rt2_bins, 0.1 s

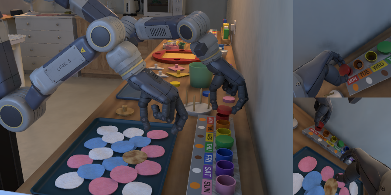R 521 -190 83, 0 0 -100, 100 0 0, 48, tips 15 16 125, 23 78 125, 6 78 125, -10 41 66, -21 39 60. L 671 -2 65, -7 0 -100, -100 0 7, 35, tips 15 -21 124, 24 -71 126, 6 -71 125, -10 -43 56, -22 -42 51. Base. Camera 621 -814 384, -19 92 -35, 98 21 -1

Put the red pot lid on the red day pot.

0 128 128 128 128 128 128 127 128 128 128 128 128 128 128 128 128 128 128 128 128 128 128 128 127 125 128 130 128 201 128 128 128 128 128 128 128 128 128 128 128 128 128 128 128 128 128 128
